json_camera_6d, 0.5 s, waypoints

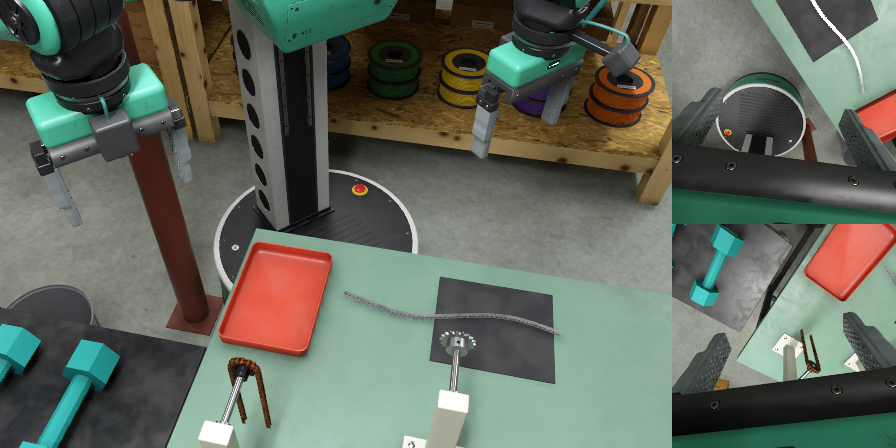R -211 -35 617, 0 67 74, 85 -39 35, 107. L 226 -118 755, 1 67 74, -84 40 -36, 110. Camera 1548, 0 -67 -74
{"right": {"position": [-0.211, -0.035, 0.617], "rotation": [-0.526, -0.628, 0.573, 0.850, -0.392, 0.351], "gripper": 0.107}, "left": {"position": [0.226, -0.118, 0.755], "rotation": [0.543, 0.620, -0.567, -0.840, 0.405, -0.362], "gripper": 0.110}}

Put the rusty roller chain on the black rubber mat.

{"right": {"position": [-0.194, -0.018, 0.615], "rotation": [-0.240, -0.700, 0.672, 0.970, -0.196, 0.143], "gripper": 0.094}, "left": {"position": [0.273, -0.152, 0.785], "rotation": [0.543, 0.619, -0.567, -0.840, 0.404, -0.363], "gripper": 0.110}}
